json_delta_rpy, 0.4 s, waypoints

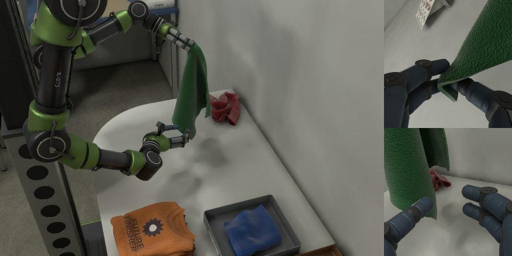R 363 -28 180, 86 48 -18, 49 -87 0, 33, tips 0 -26 146, 12 24 146, -12 24 146. L 439 94 437, 42 -91 -6, 67 36 -65, 0, tips 0 5 141, 12 -7 144, -12 -6 144. Base. Camera 61 -1103 1152, 23 72 -65, 95 -30 0

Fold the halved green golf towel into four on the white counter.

{"right": {"position": {"x": 6.8, "y": -5.8, "z": -8.1}, "rotation": {"roll": 0.0, "pitch": 0.0, "yaw": -2.4}, "grip": 0.27, "thumb": {"thumb_x": 0.0, "thumb_y": -0.3, "thumb_z": 0.0}, "index": {"index_x": 0.0, "index_y": 1.0, "index_z": 0.0}, "middle": {"middle_x": 0.0, "middle_y": 1.0, "middle_z": 0.0}}, "left": {"position": {"x": -2.6, "y": 3.7, "z": -0.4}, "rotation": {"roll": 2.2, "pitch": -3.1, "yaw": -12.7}, "thumb": {"thumb_x": 0.0, "thumb_y": -20.4, "thumb_z": -13.0}, "index": {"index_x": 0.0, "index_y": 18.6, "index_z": -10.1}, "middle": {"middle_x": 0.0, "middle_y": 16.2, "middle_z": -8.7}}}
